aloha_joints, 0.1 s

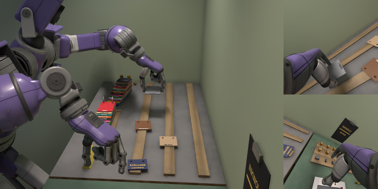R joints 150 101 -102 130 -111 78 -134, 413 -405 123, 0 0 -100, 96 -28 0, 49, tips 15 3 125, 15 90 125, 6 44 74, -10 40 66. L joints 114 59 -73 129 57 -86 67, 500 180 108, 2 1 -100, -100 -1 -2, 35, tips 15 -13 124, 15 -80 126, 6 -45 63, -10 -43 55. Torso joints 350. Base. Camera 556 -1085 558, -8 93 -35, 100 8 0
[1.988, 1.034, -1.274, 2.246, 1.001, -1.506, 1.172, 0.36, 0.015, -0.013, 0.124, 0.015, -0.080, 0.126, 0.006, -0.045, 0.063, -0.010, -0.043, 0.055, 2.609, 1.767, -1.789, 2.270, -1.936, 1.367, -2.345, 0.51, 0.015, 0.003, 0.125, 0.015, 0.090, 0.125, 0.006, 0.044, 0.074, -0.010, 0.040, 0.066, 0.350, 0.000, 0.000, 0.000]

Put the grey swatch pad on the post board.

[2.027, 0.948, -1.309, 2.300, 1.001, -1.585, 1.292, 0.20, 0.016, -0.027, 0.123, 0.016, -0.066, 0.124, 0.006, -0.045, 0.063, -0.010, -0.043, 0.055, 2.611, 1.767, -1.786, 2.270, -1.933, 1.369, -2.346, 0.51, 0.015, 0.002, 0.125, 0.015, 0.090, 0.125, 0.007, 0.043, 0.074, -0.010, 0.040, 0.065, 0.349, 0.000, 0.000, 0.000]
